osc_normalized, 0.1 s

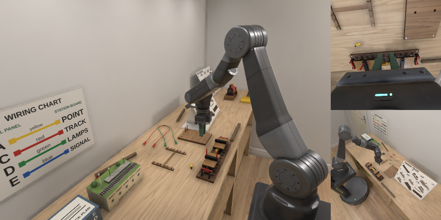R 464 -279 135, -1 0 -100, 1 -100 0, 20. Base. Camera 149 589 651, 49 -79 -38, -86 -51 -6

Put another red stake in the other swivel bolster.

[0.104, -0.095, -0.012, 0.000, 0.000, 0.000, 0.63, 0.000, 0.000, 0.000]
